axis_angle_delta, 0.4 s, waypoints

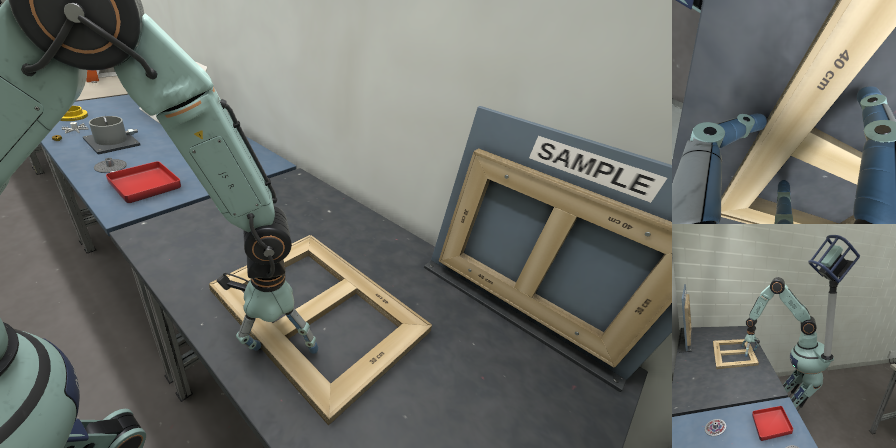R 364 -180 18, 0 0 -100, 100 -2 0, 126, tips 0 -31 145, 80 45 142, -79 45 142. Base. Camera 92 -570 629, 61 55 -57, 71 -70 8

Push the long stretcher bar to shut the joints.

position: 0.3 0.0 0.0; rotation: -0.04 -1.00 -0.04 0.2; gripper: 12.2; thumb: 0.0 0.7 -0.4; index: 0.0 0.0 0.0; middle: 0.0 0.0 0.0
base: 0.0 0.0 0.0
